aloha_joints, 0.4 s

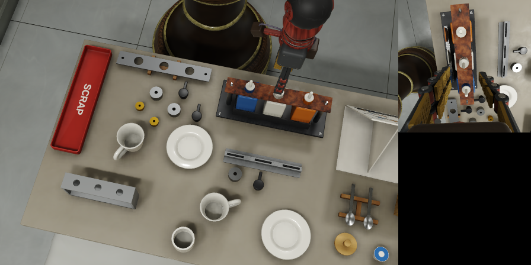R joints -49 20 25 86 -1 49 -61, 433 457 223, 0 -1 -100, 94 35 0, 53. Torso joints 255. Camera 964 582 1221, -29 -19 -94, -57 82 0
[-0.851, 0.348, 0.444, 1.495, -0.010, 0.851, -1.069, 0.40, 0.255]

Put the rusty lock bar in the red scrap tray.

[-0.858, 0.363, 0.449, 1.487, 0.004, 0.838, -1.099, 0.42, 0.255]
